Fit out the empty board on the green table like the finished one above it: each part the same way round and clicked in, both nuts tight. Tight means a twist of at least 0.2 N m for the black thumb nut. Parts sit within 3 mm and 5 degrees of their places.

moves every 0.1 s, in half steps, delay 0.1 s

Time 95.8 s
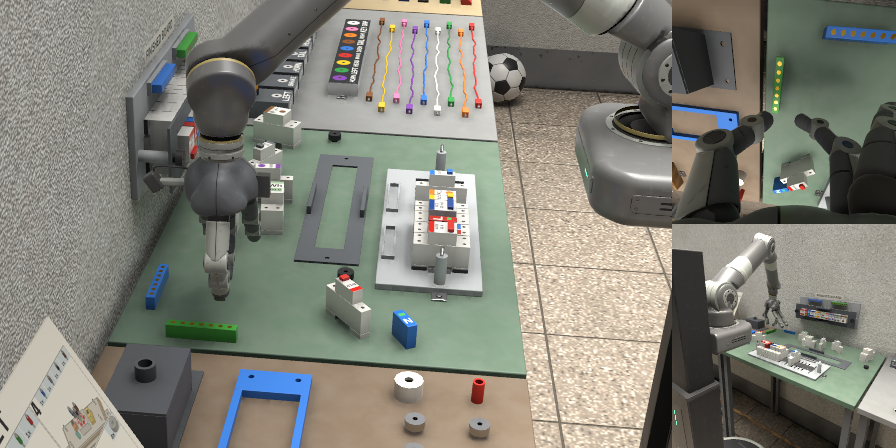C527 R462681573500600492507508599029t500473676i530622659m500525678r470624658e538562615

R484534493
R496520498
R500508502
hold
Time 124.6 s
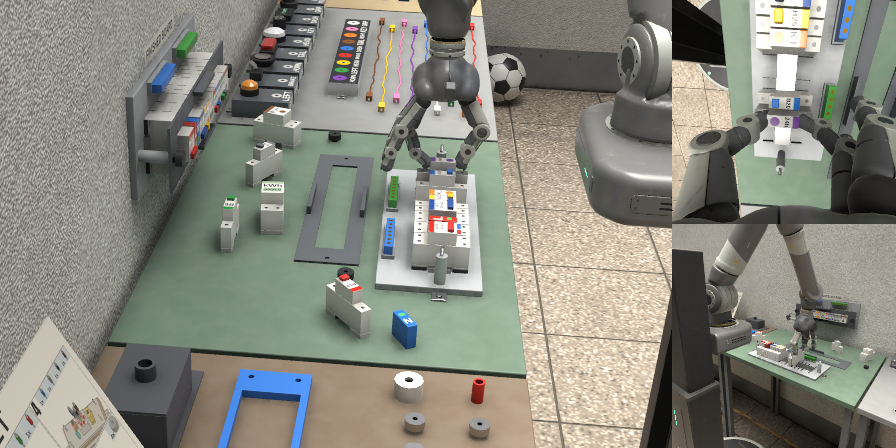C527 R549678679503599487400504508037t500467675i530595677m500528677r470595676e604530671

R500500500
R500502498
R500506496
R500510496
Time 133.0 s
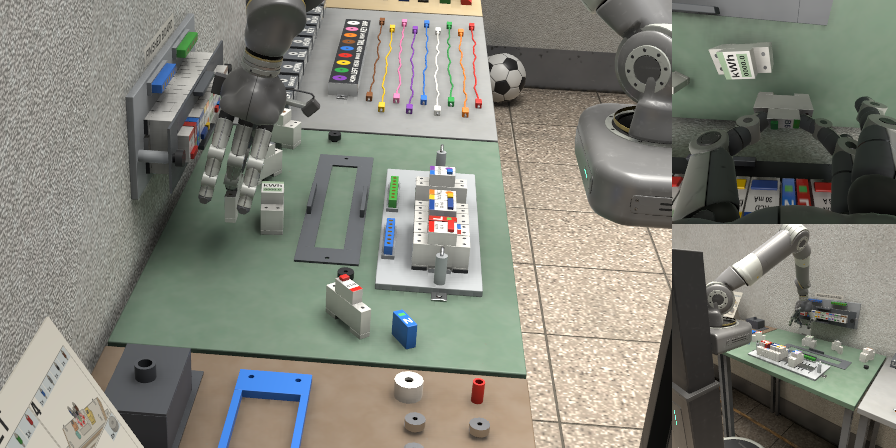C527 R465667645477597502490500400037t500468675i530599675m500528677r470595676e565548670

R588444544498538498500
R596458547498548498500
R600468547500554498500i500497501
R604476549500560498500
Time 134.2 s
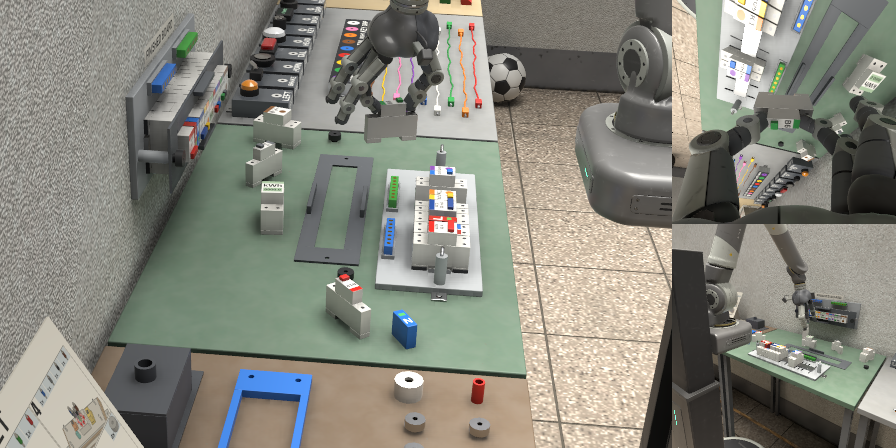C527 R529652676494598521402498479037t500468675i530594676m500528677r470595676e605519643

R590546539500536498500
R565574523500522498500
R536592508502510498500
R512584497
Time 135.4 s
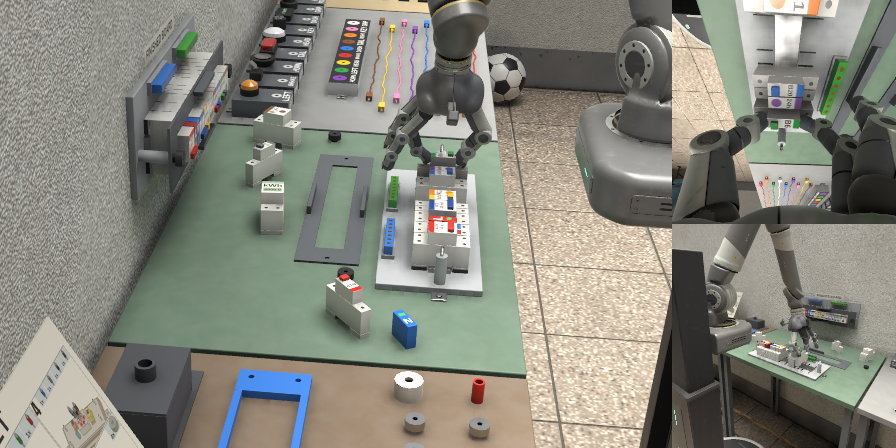C527 R550678683501597522400499509037t500468675i530594676m500528677r470595676e597525657

R498510494500500502500
R498510496
R500510500
R500516500
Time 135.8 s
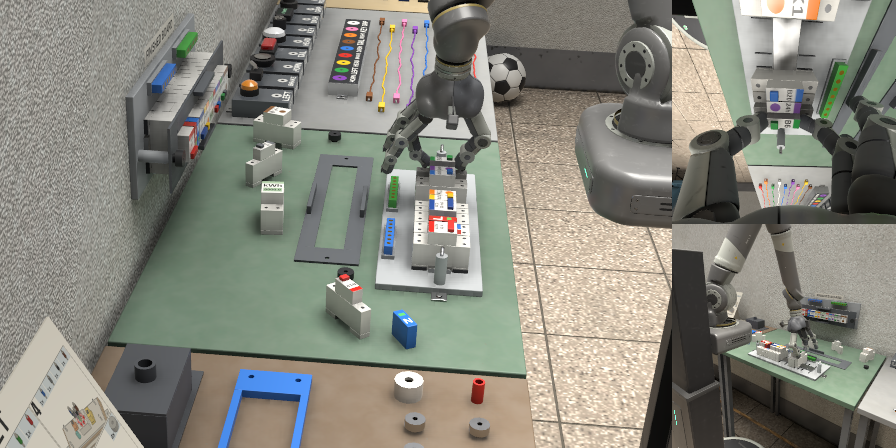C527 R549680682500598522400498509037t500468675i530594676m500528677r470595676e596526658

R500522500
R500528502
R500532504
R500530504498500500500
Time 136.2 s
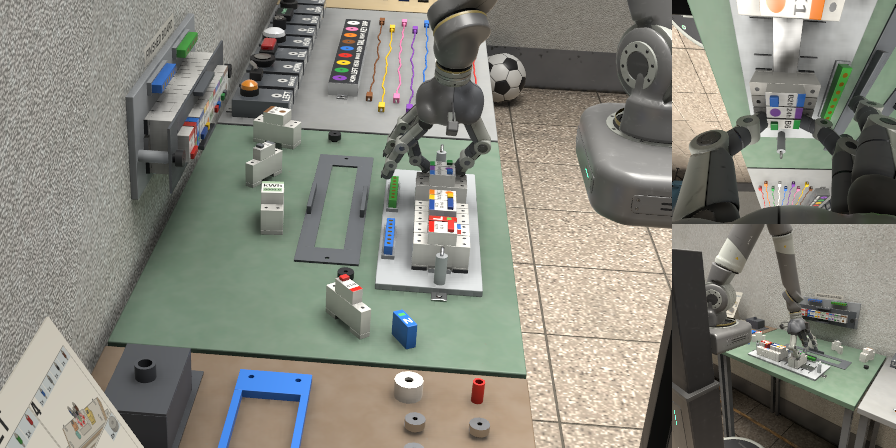C527 R550682682501597523400499509036t500469674i530594676m500528676r470595676e593527659

hold
hold
R500510502
R500496500
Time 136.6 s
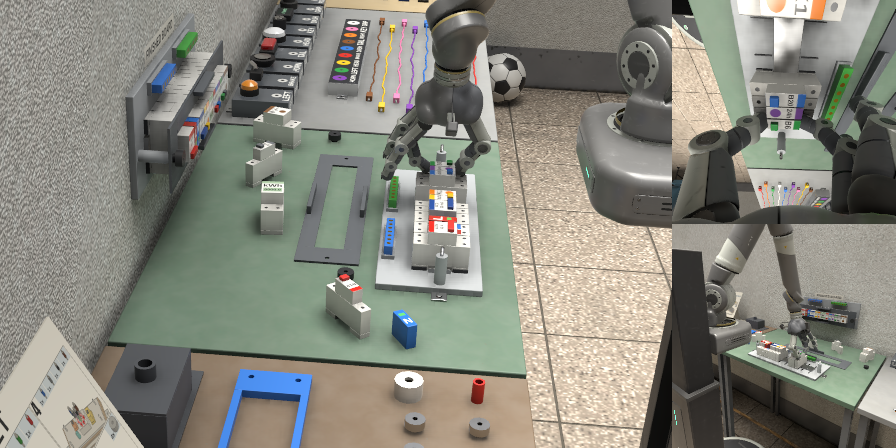C527 R550683682501598522400499509036t500469674i530594676m500528676r470595676e593527660

R500494500
hold
hold
Rt500524492m500464485
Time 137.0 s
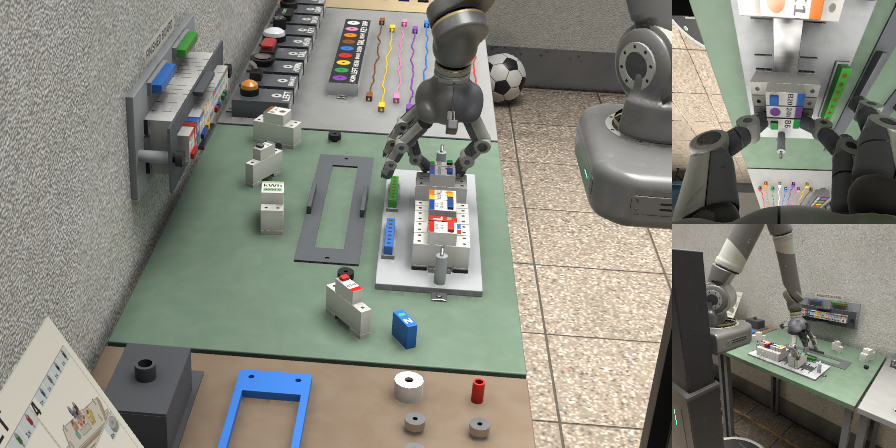C527 R550682682501598522400499509037t500468675i530594676m500528677r470595676e594527659

Rt500508498m500487497
Rt500499500m500501500
Rt500498500m500502500
Rt500497500m500503500
Rt500497500m500503500
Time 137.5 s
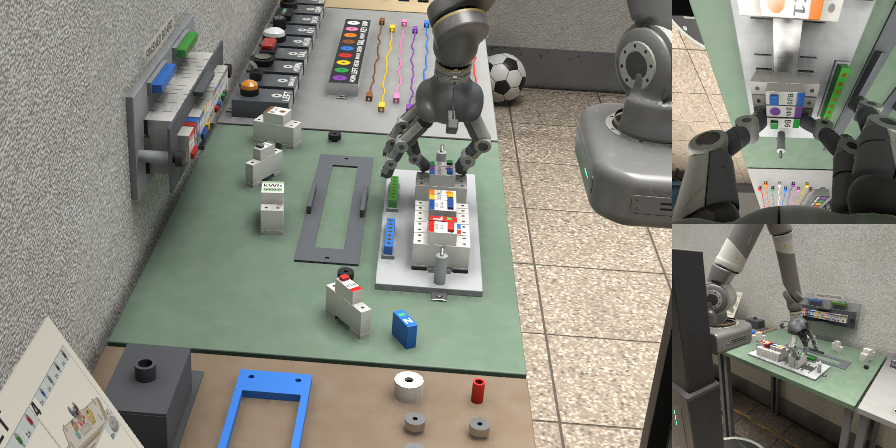C527 R550682682501598522400499509042t500465675i530594676m500531677r470595676e594527659

hold
Ri500506497m500503500r500505497
Rt500498500i500516491m500503500r500517491
Ri500517491r500520488
R500498500t500498501i500516490m500502501r500516490
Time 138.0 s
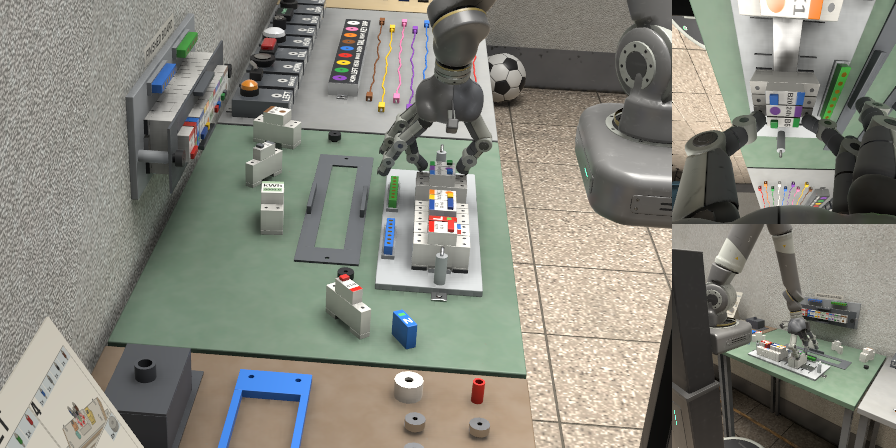C527 R550681682501598522400499509049t500463675i530604671m500535677r470605671e594526659

R500480500i500513491r500512491
R494460502500502500500t500496501i500512491m500504501r500509494
R470444509496514500500i500509493r500507495
R439436519492528502500t500497500m500503500r500504497
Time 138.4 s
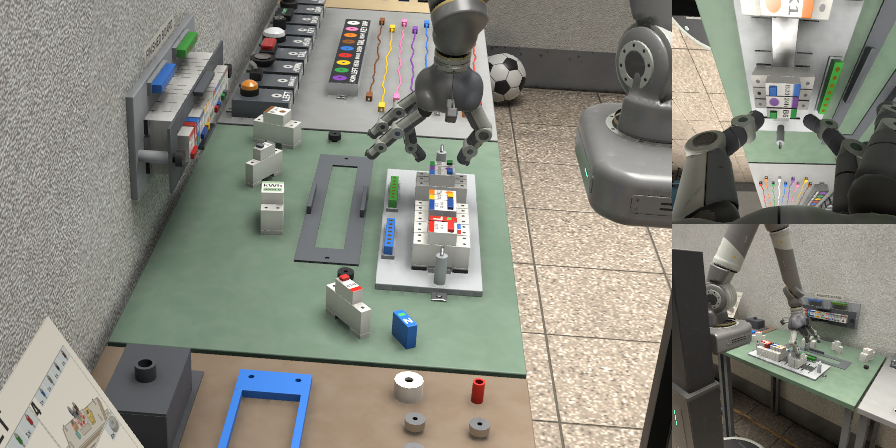C527 R547673683501598521401498513056t500459676i530623659m500539678r470623659e599524655

R415450526486548503500r500502498
R405470527482564505500e471530559
R407486527482570507500e465536562
R417494526483572511500e468534548
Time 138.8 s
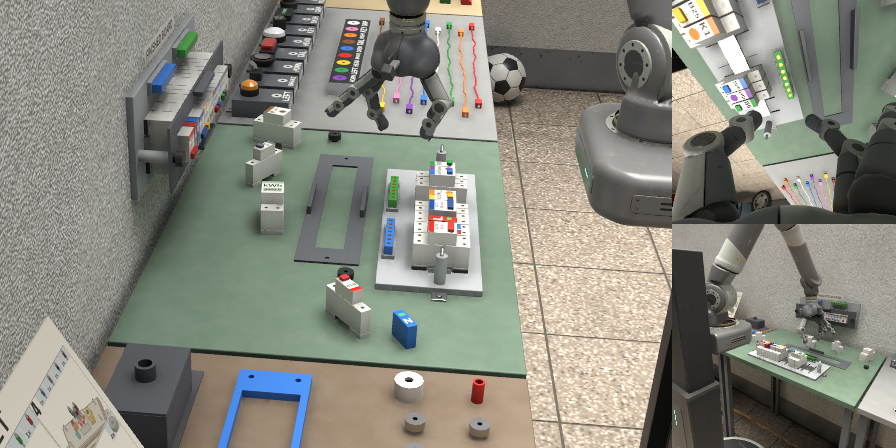C527 R530666688504599510413499549059t500458676i530624657m500540678r470623659e596527661

R423496522487572513500r500503497e472528537
R427498522489570515500
R429500523491570518500
R431500521493570520500
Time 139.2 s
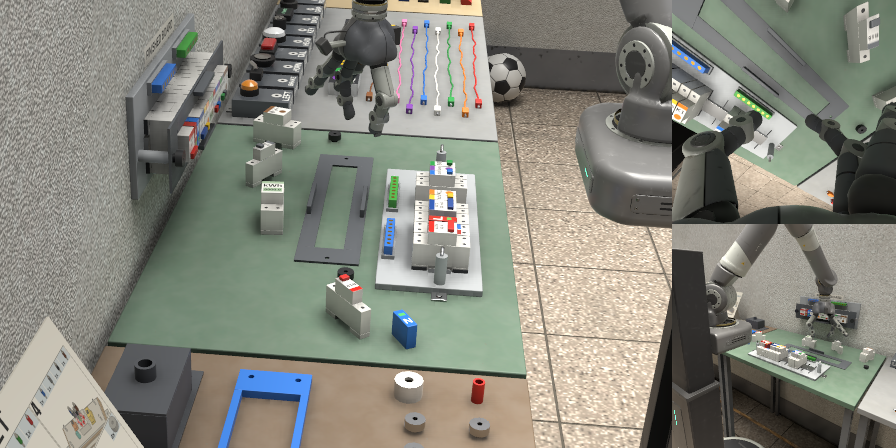C527 R512665693497600499453500588059t500458676i530624657m500540678r470622659e589534670

R429498519495570520500
R427500520499570520500
R423502520501570522500
R417506520503570522500e455512478
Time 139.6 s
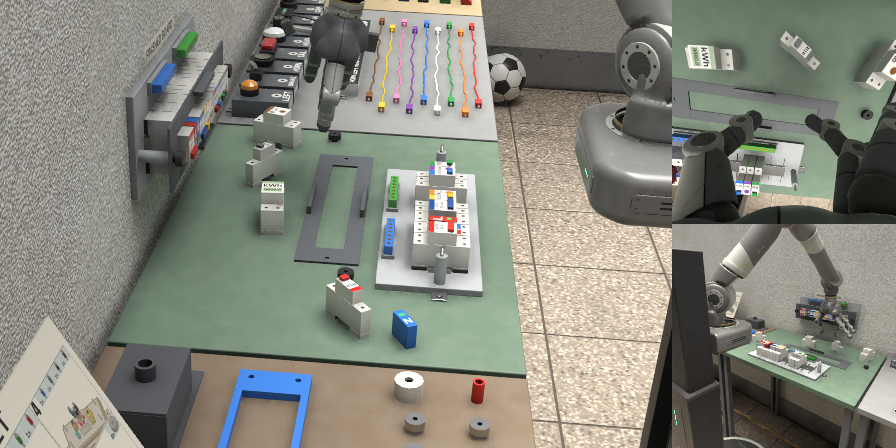C527 R495665697482598501506500600059t500458676i530624657m500540678r470622659e583537670

R411518522507566518500e435522471
R409530524509560516500
R427540516507542512500
R455542510506520506500
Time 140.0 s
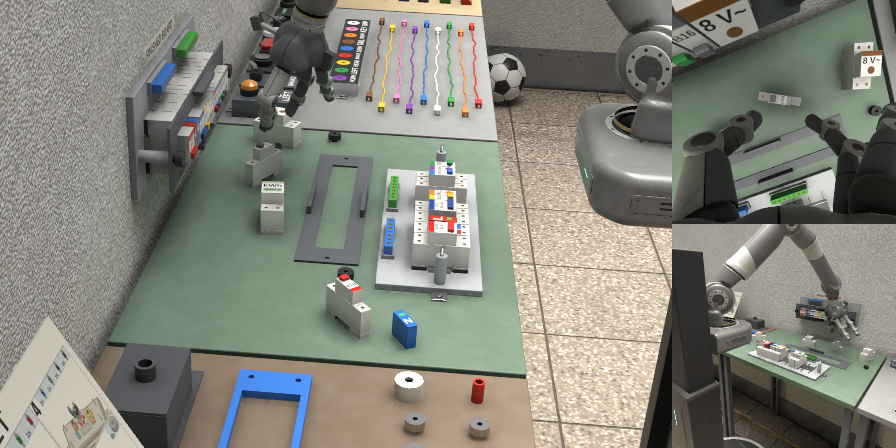C527 R474671702474595516554500584059t500458676i530624657m500540678r470622659e565544663

R482534507
R494522504502500502500
R500510500
hold
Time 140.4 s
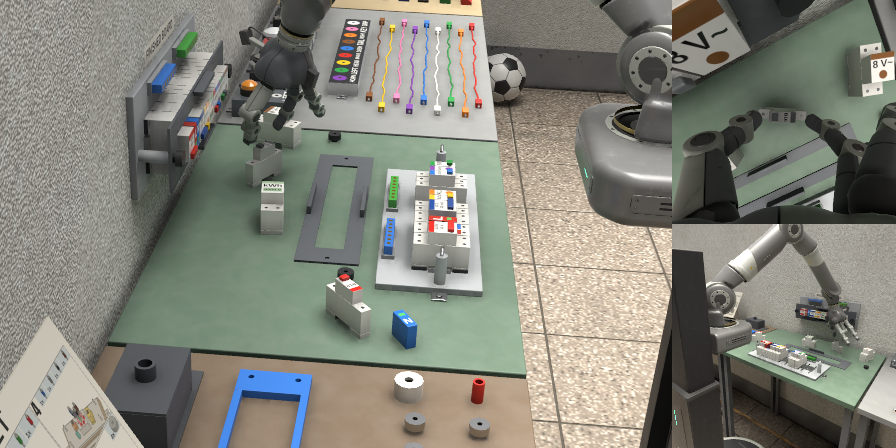C527 R472676704473595518557500582059t500458676i530624657m500540678r470622659e561548663

R500500500502500500500
hold
R500500500
R500502500
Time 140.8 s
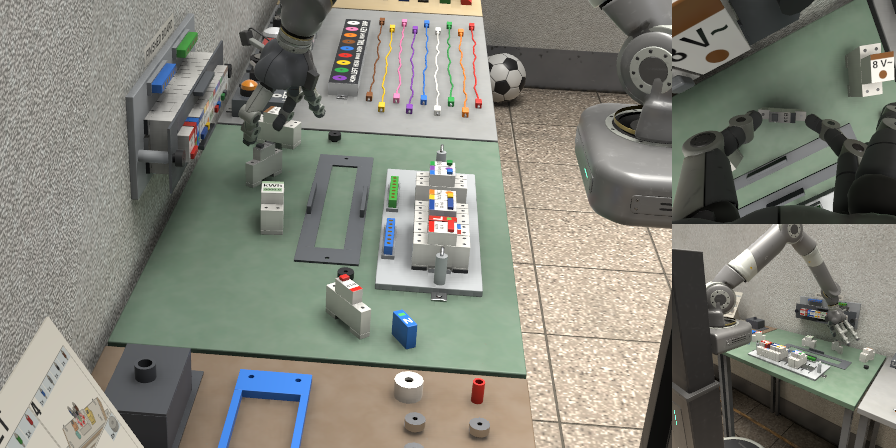C527 R471676704473594519557500582059t500458676i530624657m500540678r470622659e560548662

R500516498
R500532498
R500536498
R500530500t500504500m500496500r500503498
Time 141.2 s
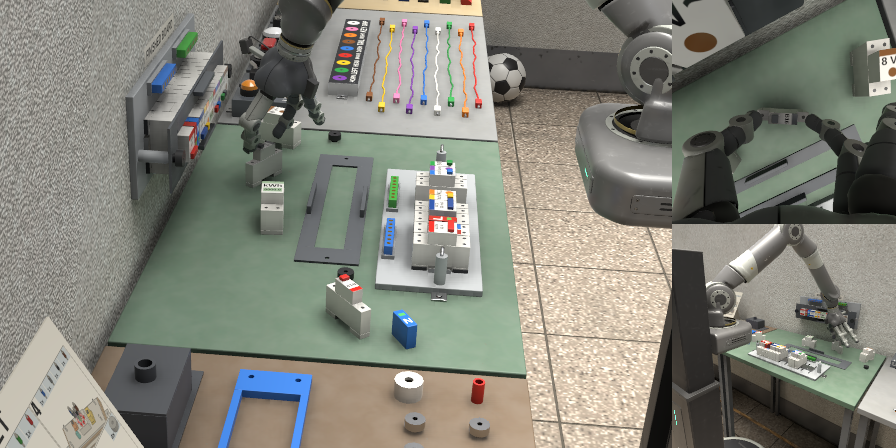C527 R471681703473595519557500582059t500458676i530624657m500540678r470622659e559549663

R500518502t500505500m500495500
R500510500t500501500m500499500
Rt500509498i500499501m500487497r500499501
Rt500503500i500500499m500498500r500501499
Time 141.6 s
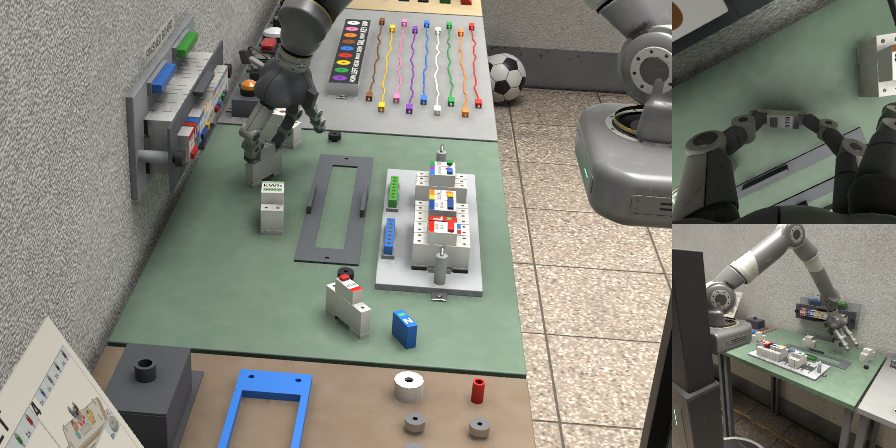C527 R471685703473594519557500582053t500461676i530624657m500537678r470624657e557552663

Rt500508498i500499501m500488497r500497502
Rt500518495i500496503m500475492r500494505
Rt500529490i500495504m500459482r500492506
Rt500532488i500492506m500456479r500492506
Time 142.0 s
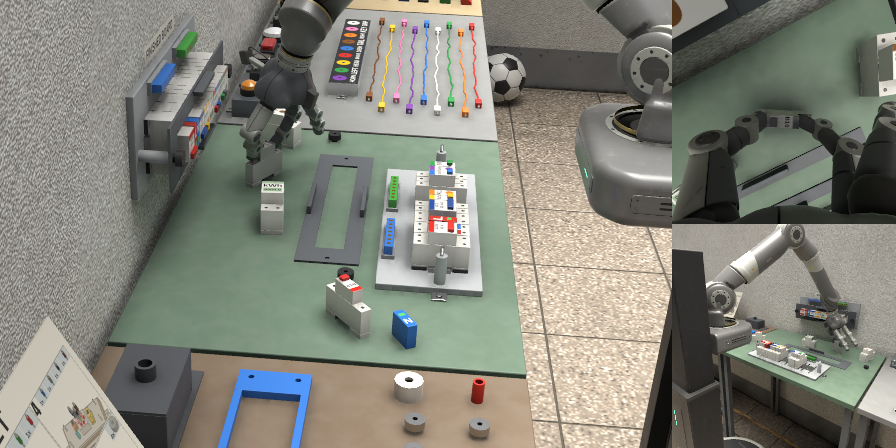C527 R471685703473594519557500582037t500467675i530619662m500528677r470619662e557552663

R500498500t500533487i500492506m500455478r500492506
R500490500i500492506r500492505
R500482500t500532488i500492505r500492505
R500472500i500492505r500492505
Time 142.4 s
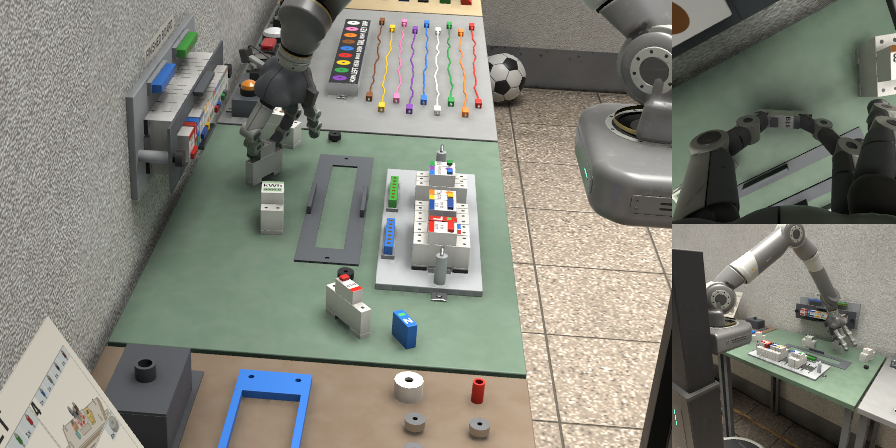C527 R471684703473594519557500582037t500468675i530611668m500528677r470610668e557551663

R502466500t500531488i500492505r500492505
R500472500i500492504r500492504
R500484500i500494503r500491504
hold
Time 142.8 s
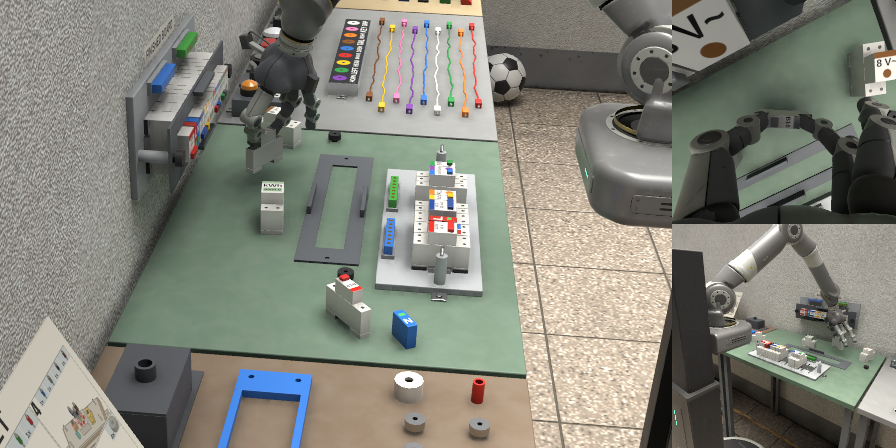C527 R471678703473594519557500582037t500468675i530601674m500529677r470600673e559548662

R500498502i500496502r500496502
hold
hold
R506486498i500497501
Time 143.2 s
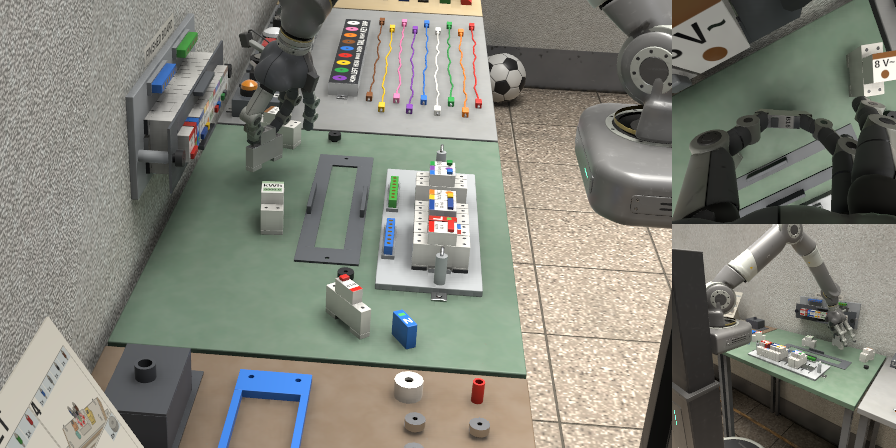C527 R471677703473594519557500582037t500468675i530596676m500529677r470595676e560548662

R516470497500496500500
R544460494500478500500e557462519
R573460490500462500500
R583468490500452500500e589458528
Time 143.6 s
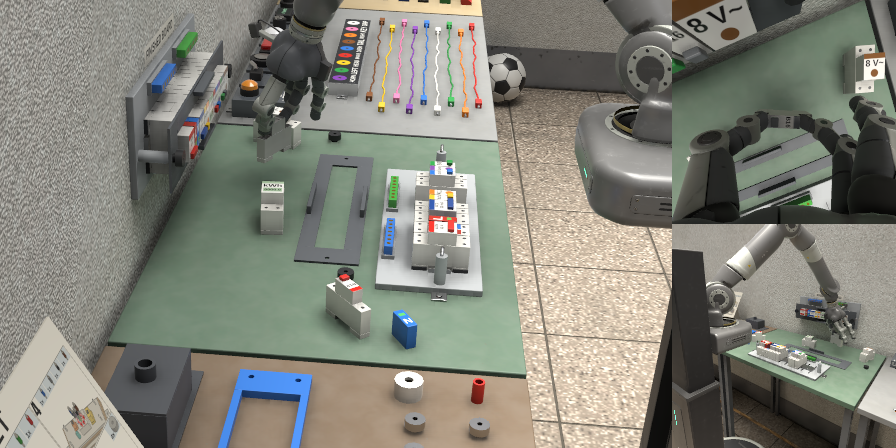C527 R478671702471594516547499588037t500468675i530594677m500529677r470595676e566543663

R579480488498446500500e581470528
R571488489498444500500e573480530
R567490491498444498500e567488531
R567492491498444498500
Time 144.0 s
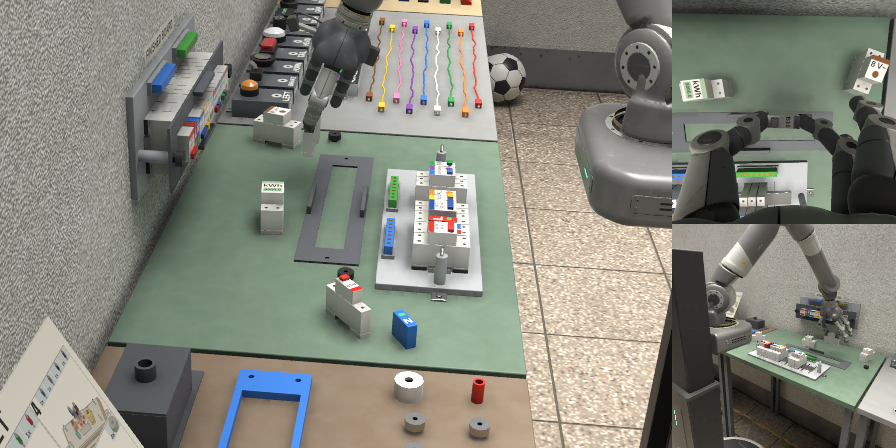C527 R495667700467594504509499600037t500468675i530594677m500529677r470595676e584535669

R565492491498442500500
R567492491498438500500
R571490491498434500500
R573490492498432500500
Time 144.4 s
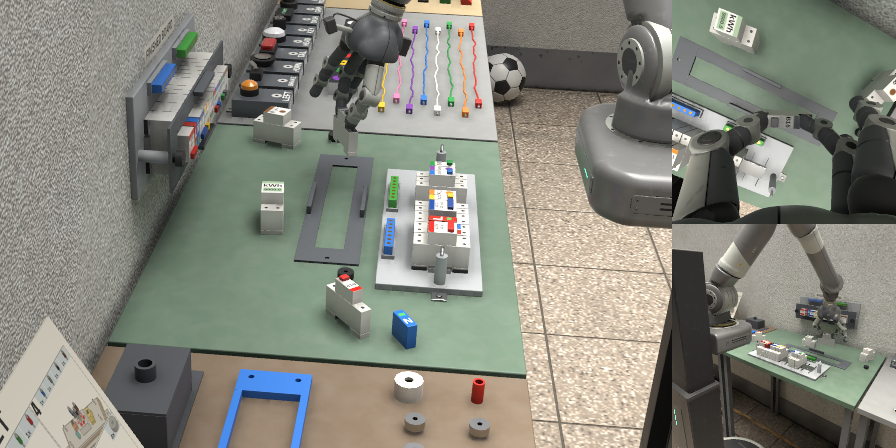C527 R510665697469594489464499593037t500468675i530594677m500529677r470595676e599535677

R573490490498430500500
R575490490498430498500e555514529
R579490488498430498500
R581492488498430500500
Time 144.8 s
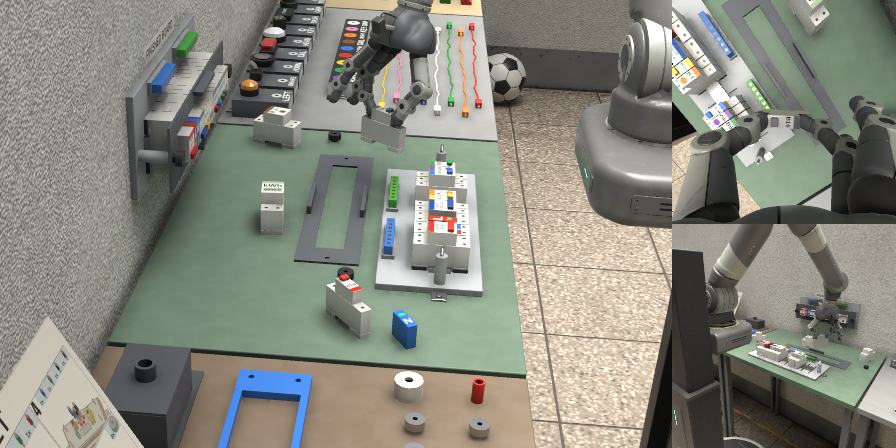C527 R526662695479595475421499562037t500469675i530594677m500529677r470595676e613537683

R587496484498432500500
R593504483500434498500
R575530482500452498500
R547558482498474498500e509524530
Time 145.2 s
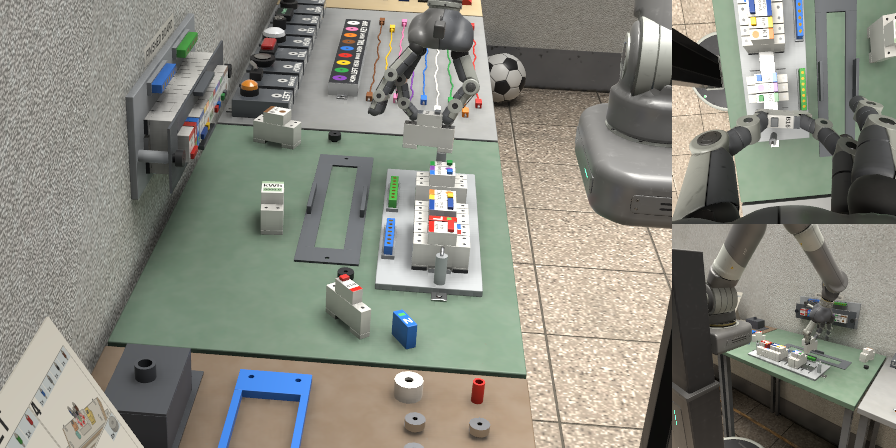C527 R547664691494595468401498514037t500468675i530594677m500529677r470595676e623537684

R521566487498488498500
R506558492
R500540494
R500522496
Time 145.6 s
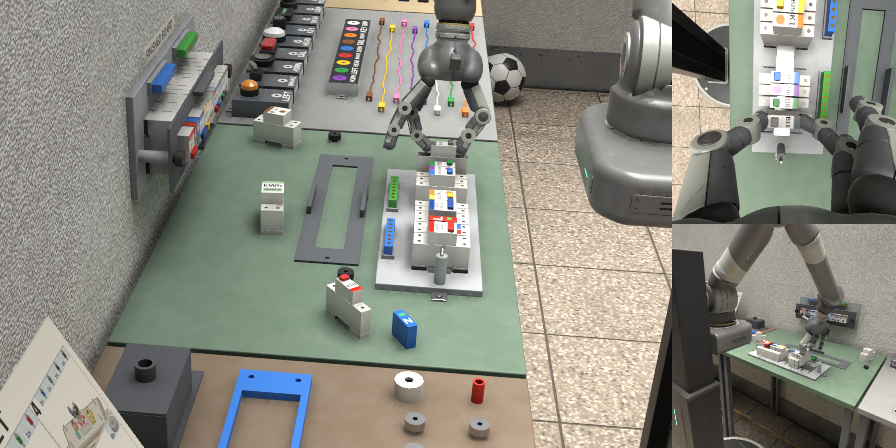C527 R550676689496594467400499509037t500469675i530594677m500529677r470595676e622542690

hold
R500502500
hold
hold
R500502496
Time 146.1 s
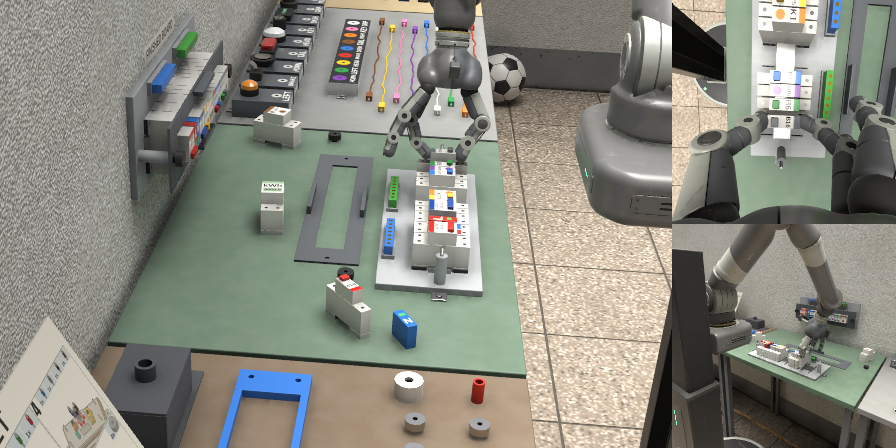C527 R550678689496594467400499509037t500469675i530594677m500529677r470595676e621544692

R500508494
R500510496
R500510500
R500514500
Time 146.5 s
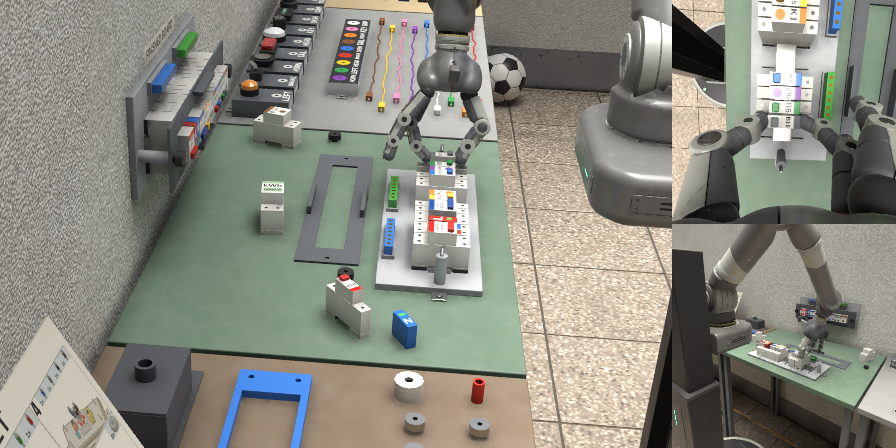C527 R550680688496594467400499509037t500469675i530594677m500529677r470595676e620545693

R500520498
R500526496502500500500
R500532496
R500526496
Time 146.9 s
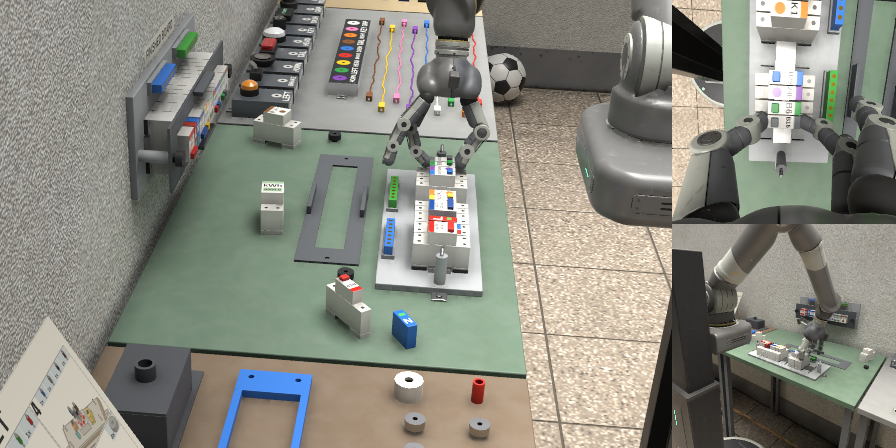C527 R550682688496595468400499509037t500469674i530594677m500529676r470595676e619546694

R498526496
hold
R500526496
R500524496
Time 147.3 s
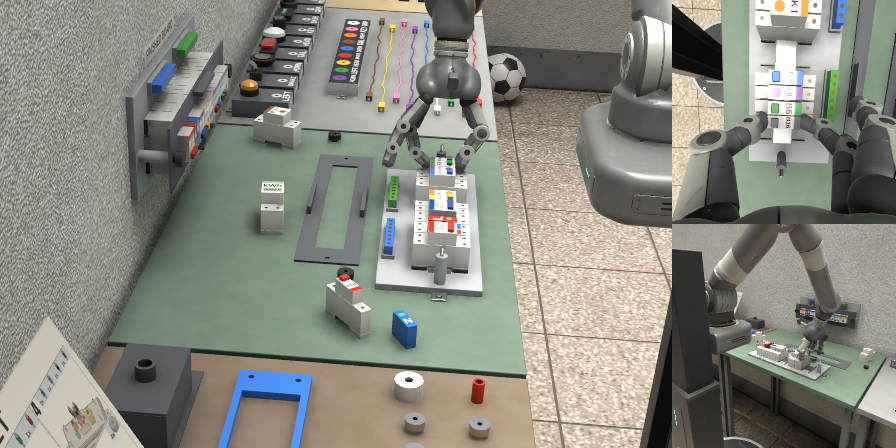C527 R550682688497595468400500509036t500469674i530594677m500529676r470595676e618546693

R500510498
R500496500
R500494500
R500494500
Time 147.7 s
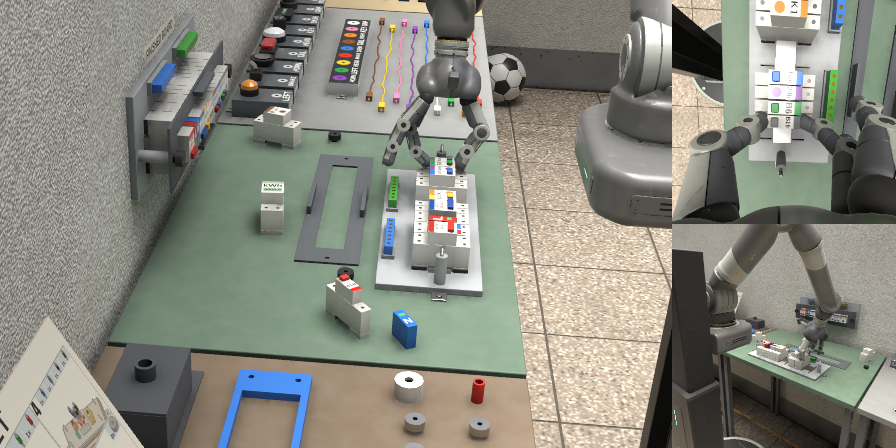C527 R550682688496595468400499509037t500468675i530594677m500528677r470595676e619545693

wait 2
R500496500t500516495m500475491
Rt500501500m500499500
Rt500499500m500501500
Rt500498500m500502500
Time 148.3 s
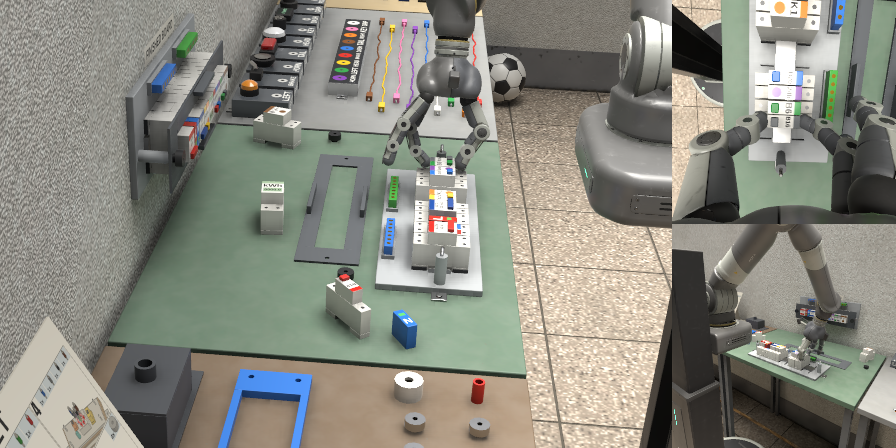C527 R550682688496595468400499509040t500467675i530594677m500530677r470595676e619545693

Rt500497500m500503500
Rt500497500
hold
Rt500498500i500511494m500503500r500511495
Rt500498500i500519489r500517491
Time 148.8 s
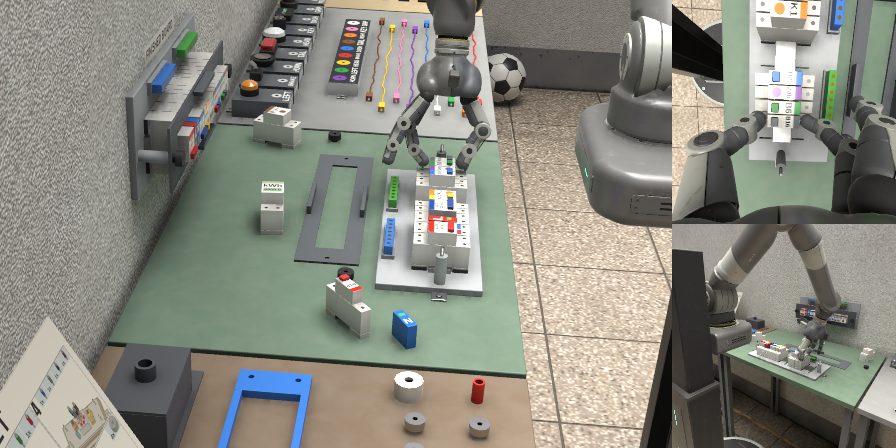C527 R550681688496595468400499509047t500463675i530596675m500534677r470597675e619545693

Ri500520488m500503500r500517490
R500490500i500518488r500516489
R500472500t500499501i500513491m500501501r500513490e515490489
R490454509500508500500t500496501i500508494m500504501r500510492
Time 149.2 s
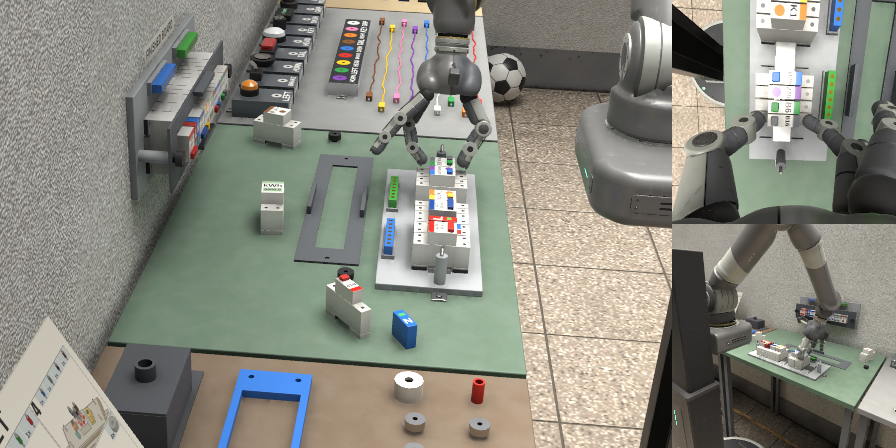C527 R550680688496595468400499509051t500462675i530618662m500536677r470616664e620544692

R469440526502522500500i500504497r500506495
R450444540504540498500t500497500
R442462545504558498500
R442480545504568498500i500501499
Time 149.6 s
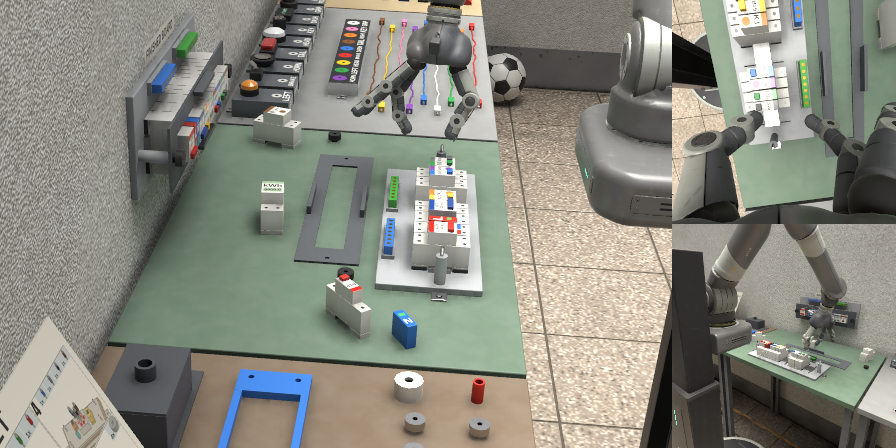C527 R542668694490595472405499532058t500459676i530624658m500540678r470624657e620539686

R446490543506570498500
R448494537506570496500
R452496536506570496500e459488478
R454498536504570496500e457490480
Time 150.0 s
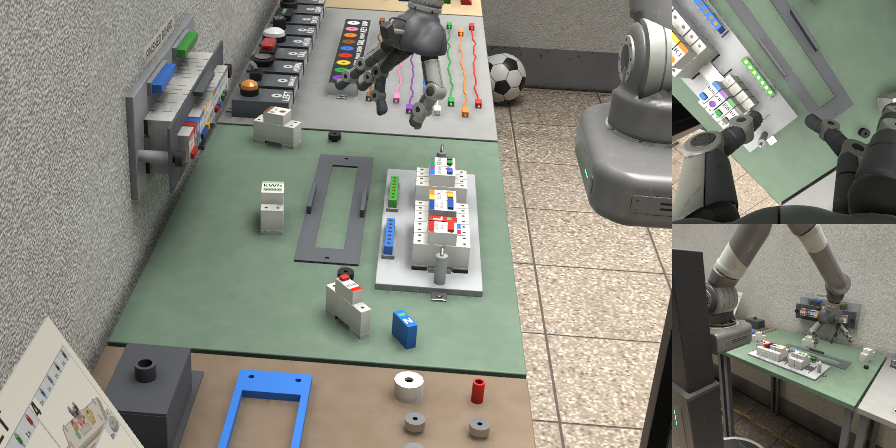C527 R530666704481597484435500576058t500458676i530624657m500540678r470624657e612536682

R456500534504570494500e449492475
R456500532504570494500e443494473
R456500530502570494500e439498475
R456498532502570494500e437502479
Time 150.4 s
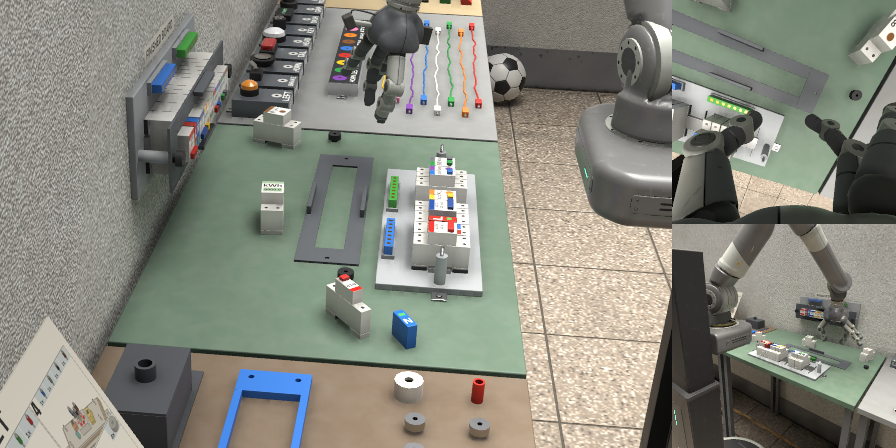C527 R520665712480598497485500599059t500458676i530625657m500540678r470624657e601535677

R456500534502570492500e437508481
R456500532500570492500
R456500532498570494500
R456500534498570494500
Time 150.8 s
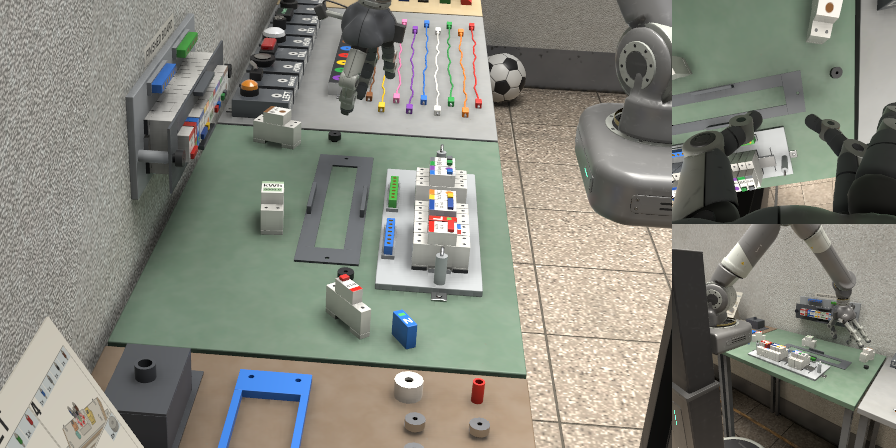C527 R510665719486599505538500592059t500458676i530625657m500540678r470624657e587537673

R456502534498570494500
R454500534498570496500
R454500534496568496500
R454500536496568496500e447548511
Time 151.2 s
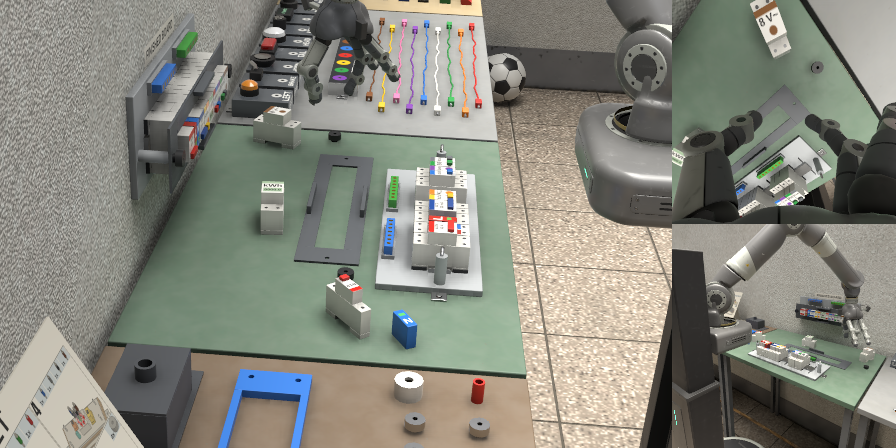C527 R500665727494600508581500559059t500458676i530625657m500540678r470624657e573543672

R452504540496570498500
R450506542494570500500
R446508541494568500500
R446514543496564500500
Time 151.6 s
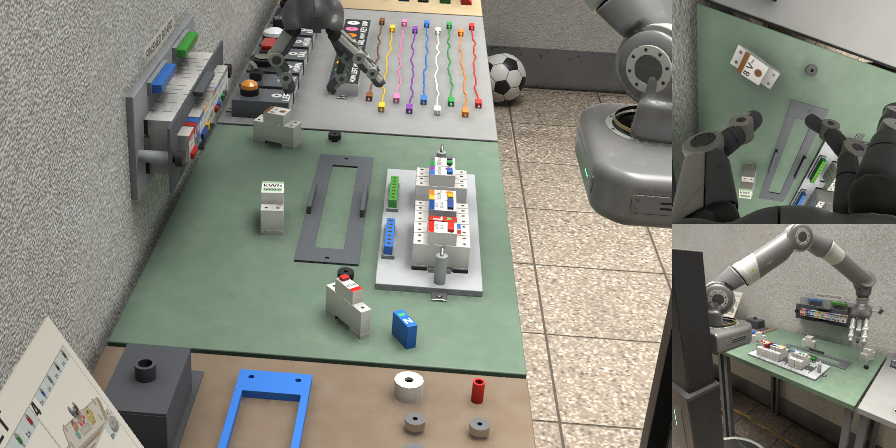C527 R489666736500600504600499508059t500458676i530625657m500540678r470624657e561556675

R450520544496554502500
R452524542496546504500
R460532534498534504500
R469540524500520502500
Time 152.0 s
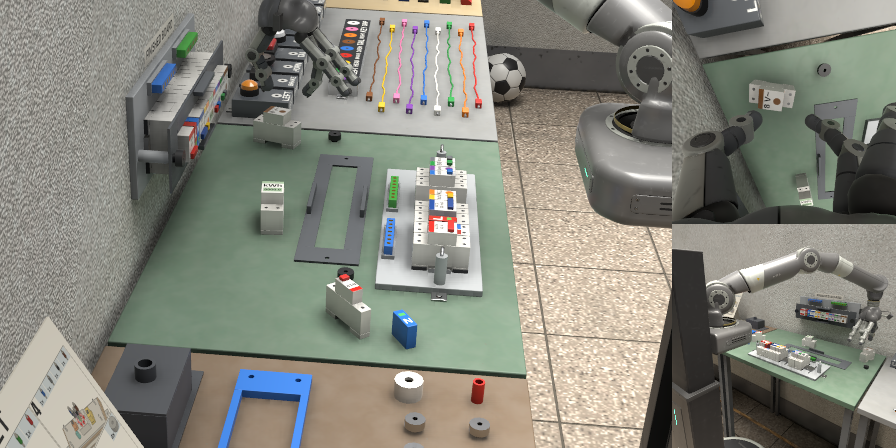C527 R477672745501600500594499465059t500458676i530625657m500540678r470624657e549582682

R481534515502510502500
R492522506
R500510502
hold
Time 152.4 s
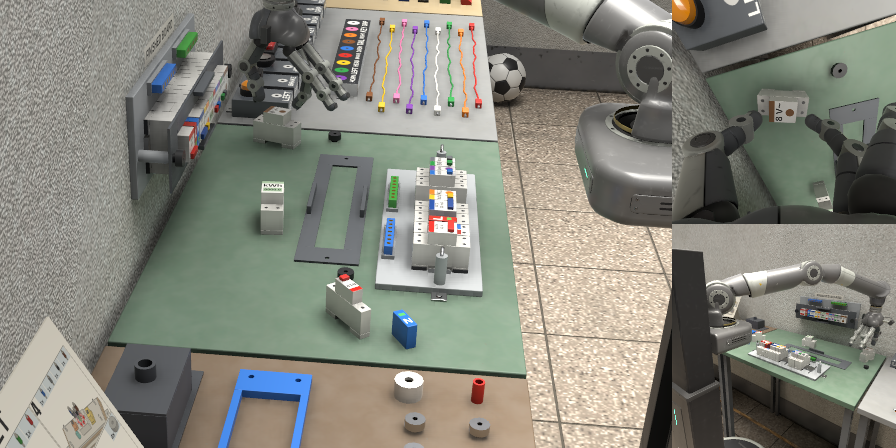C527 R475678747500600500592500461059t500458676i530625657m500540678r470624657e547589683

hold
hold
R500514500
R498528500
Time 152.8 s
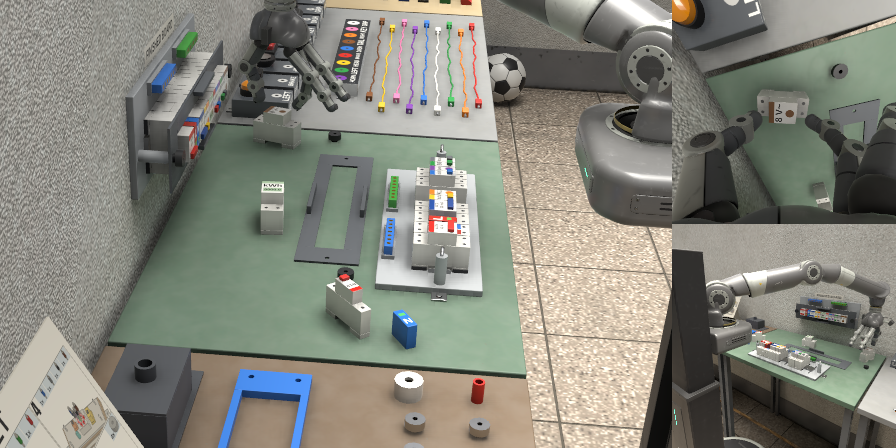C527 R475678747500600500592500461059t500458676i530625657m500540678r470624657e548589683

R498532500
R498524500t500504500m500495500
R500516500t500505500
R500506500m500494499
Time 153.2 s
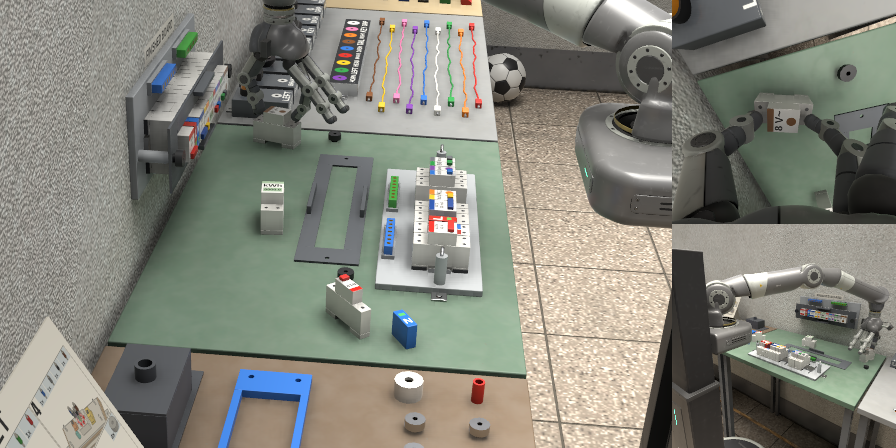C527 R475684747500600500592500461055t500459676i530625657m500538678r470624657e547592684

R500502500t500515497i500496503m500479494r500496504
Rt500506499i500499501m500491498r500500501
Rt500499500i500501499m500502501r500501499
Rt500510498i500499501m500486497r500499500
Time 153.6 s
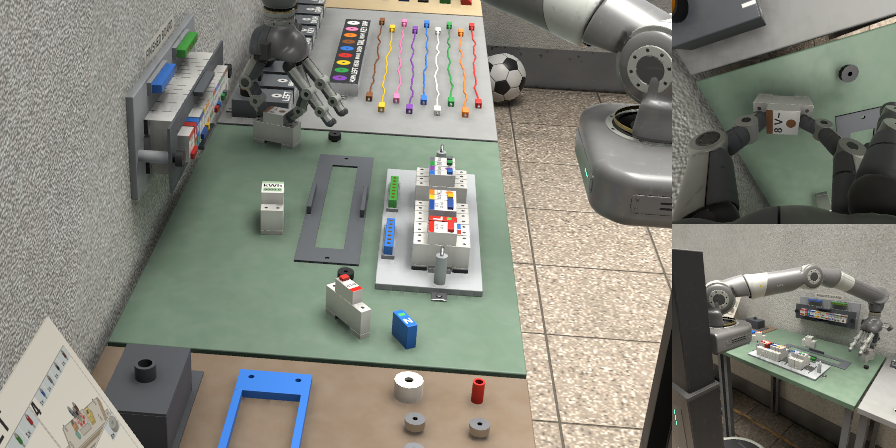C527 R475685747500600500592500461040t500466675i530623658m500529677r470623658e547593684

Rt500523493i500495504m500467488r500497503
Rt500533487i500493506m500454477r500494505
R500498500i500492506m500456478r500493505
R500490500t500533487i500492506m500454477r500492506
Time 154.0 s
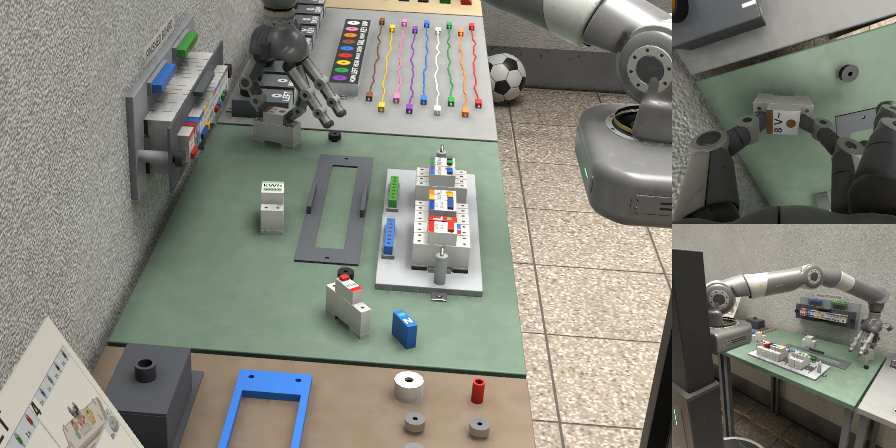C527 R475685747500600500592500461037t500467675i530618662m500528677r470617664e547593684

R500480500i500492506r500493505
R500468500i500492505r500493505
R502464500i500492505r500495503
R502472500i500493504
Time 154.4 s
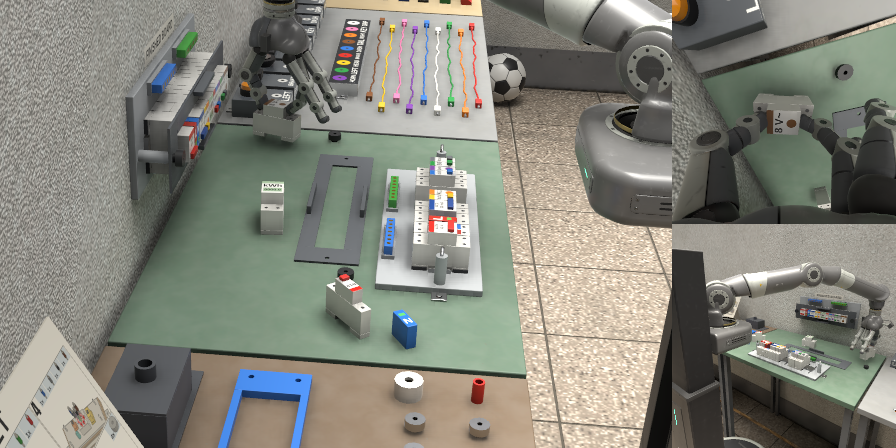C527 R475680748500600500592500461037t500468675i530608670m500528677r470608670e547591683

R500484498i500492504
Rr500497502
R500496500i500494503r500496502
Ri500494502
